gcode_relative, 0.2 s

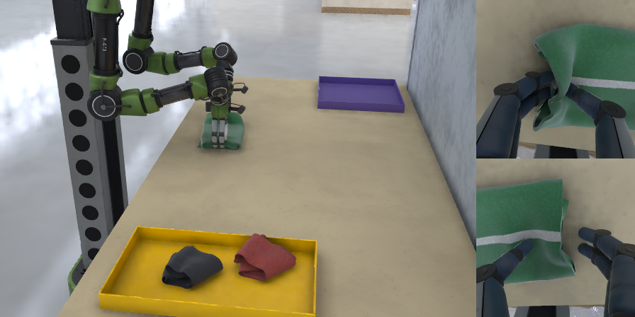R 357 -81 832, 0 0 -100, 4 -100 0, 58, tips 0 -38 145, 12 37 147, -12 37 147. L 343 119 827, 0 0 -100, 11 -99 0, 7, tips 0 14 143, 12 -9 147, -12 -10 147. Base. Camera 639 -1762 1571, -12 90 -43, 99 13 0

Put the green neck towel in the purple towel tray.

T1 G91 G1 X0.2 Y-3.6 Z-0.9 A0.6 B0.1 C0.0 S58.4
T2 G91 G1 X0.0 Y0.0 Z0.0 A0.0 B0.0 C0.0 S0.0
